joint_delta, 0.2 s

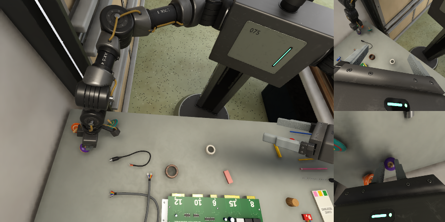R joints 96 40 -113 63 -59 -6 -6, 706 -470 42, 38 -18 -91, 81 54 23, 28. L joints 101 38 -69 103 -63 39 -131, 478 72 338, -17 -77 -61, -80 47 -37, 110. Torso joints 699. Camera 749 -168 724, -43 -11 -90, -42 90 9

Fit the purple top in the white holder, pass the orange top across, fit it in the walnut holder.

R500500500500501499500500
